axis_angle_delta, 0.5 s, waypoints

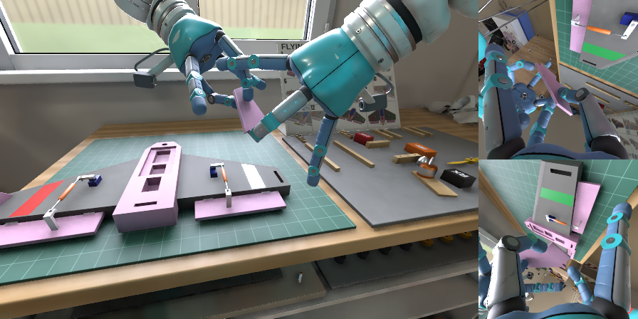R 423 -17 145, 29 64 -71, -91 42 0, 45, tips 0 -29 111, 92 0 112, 0 29 111, -95 0 109. L 468 13 176, -31 -68 -66, 28 60 -75, 2, tips 0 8 123, 92 0 113, 0 -7 123, -92 0 113. Base. Head 2 28. Camera 169 4 232, 88 4 -46, 4 -100 0

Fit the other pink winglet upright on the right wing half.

right position: -0.9 -4.9 2.4; rotation: -0.92 0.40 -0.01 6.5; gripper: 4.5; thumb: 0.0 0.0 0.0; index: 0.2 0.0 -0.2; middle: 0.0 0.0 0.0; ring: -0.1 0.0 0.0
left position: 0.0 -1.6 -0.9; rotation: 0.02 -0.63 -0.78 29.8; gripper: 0.0; thumb: 0.0 -0.1 -0.1; index: 0.0 0.0 0.1; middle: 0.0 0.2 -0.1; ring: -0.3 0.0 -0.3
head: -0.1 0.0
